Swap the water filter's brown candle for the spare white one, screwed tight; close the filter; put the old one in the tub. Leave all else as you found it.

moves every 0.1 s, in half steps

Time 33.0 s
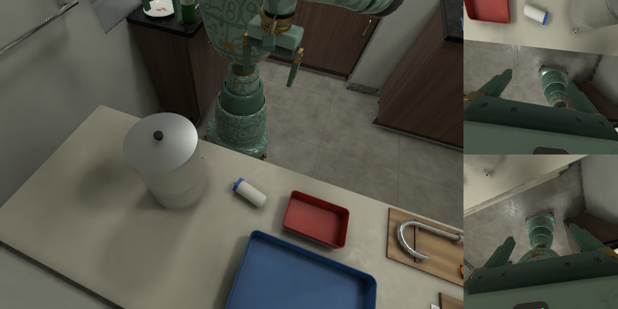C558 R445592435501600500413501549110e396547488 L521599371500600500412500548110e586562399

R501500502 L501498502
B501500500
B503501501
L500500500 B505501502
B508502503
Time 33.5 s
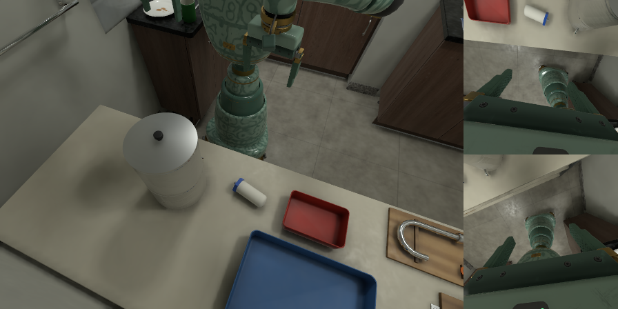C558 R445592434501600500413501549110e396547487 L522598371500600500412500548110e586562398

B511502503
B514503504
B517503505
B519504506
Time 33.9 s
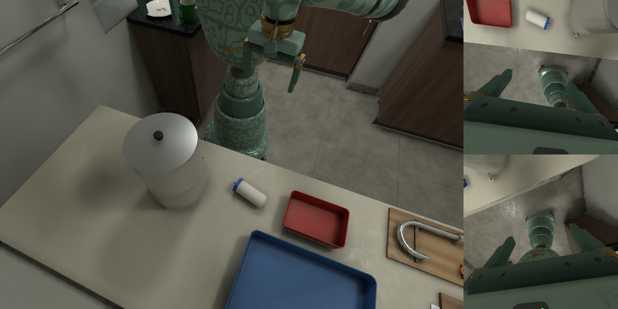C558 R444592428501600500412501548110e394547480 L521598365500600500412500547110e585562394

B521504507
R500498500 B523504507
B524505507
B525505508
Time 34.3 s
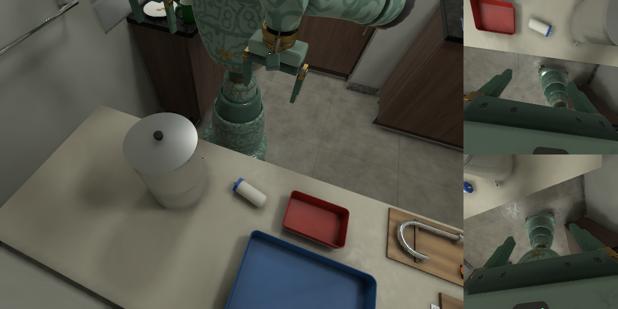C558 R443592418501600500411501546110e392547468 L521598356500600501411500545110e585562386

B526506509
B527506509
B528506508
B528505508
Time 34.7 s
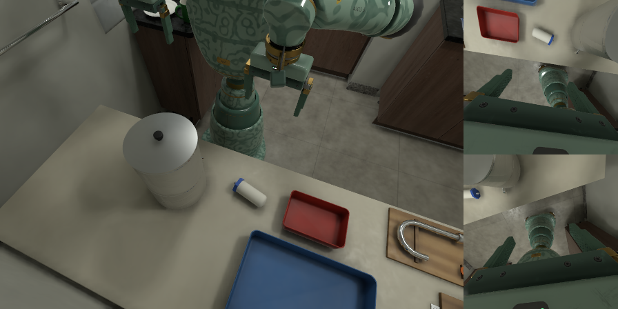C558 R442592405501600500410501544110e390547454 L522599345500600501410499543110e584562377

B528505509
B527505509
B527506508
B526506508
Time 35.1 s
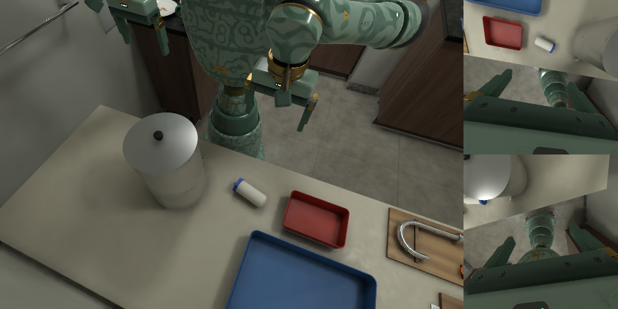C558 R441592392501600500409501541110e388547440 L523598335500600501409500541110e584562367

B524505508
B522504507
B521504506
B519504506
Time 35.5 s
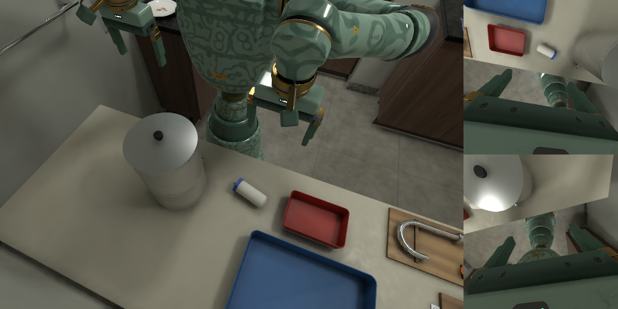C558 R441592382501600500408501540110e386547428 L523599326500600501408499539110e584562359

B516503505
B514503504
B511502504
B509502503
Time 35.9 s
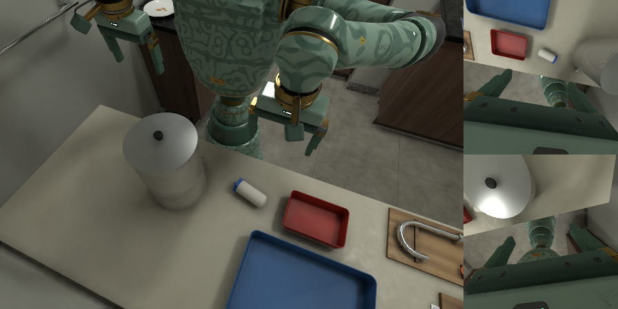C558 R440592374501600500408501538110e386547420 L524599319500600501407499538110e584562355

B506501502
hold
hold
hold
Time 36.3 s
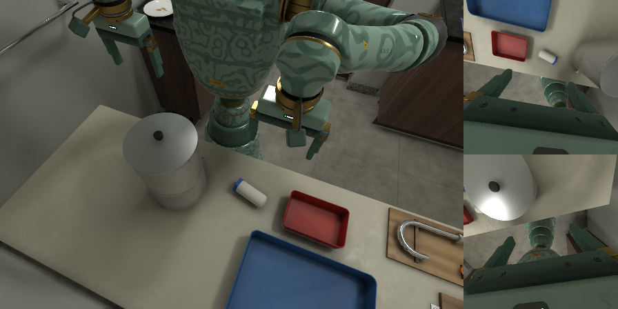C558 R440592372501600500407501538110e385547418 L524599318500600501407499537110e584562353

R506504484500508500460
R513512459500516500460
R522520431500524500460
R527524413498532501474
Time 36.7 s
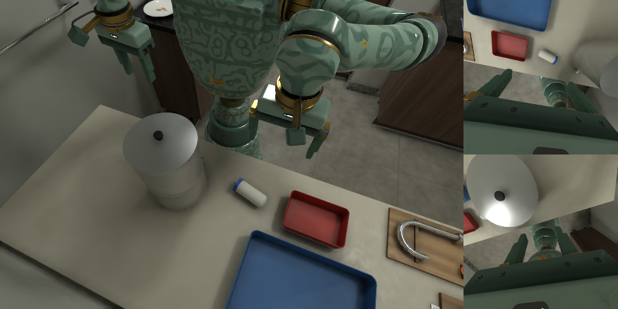C558 R443594364501600500412500547052e390548413 L524599318500600501407500537110e584562353

R530528404498538501500
R532528403498538501500
R528524411498534501500
R524520424498528501500
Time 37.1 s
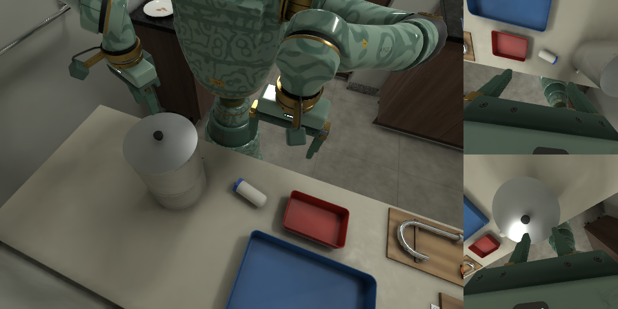C558 R449600345500600501427500569044e405552402 L524599318500600500407500537110e584562353

R518514447498520501500
R511510468498514501500
R506504484
R501500496498502501500
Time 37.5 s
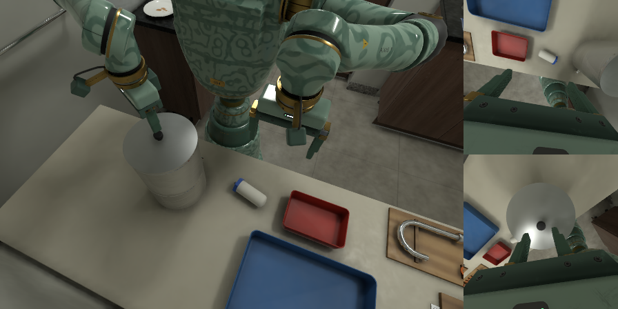C558 R451603337500600501435500576044e413554397 L524599318500600500407500537110e584562353

hold
R500498500
hold
hold
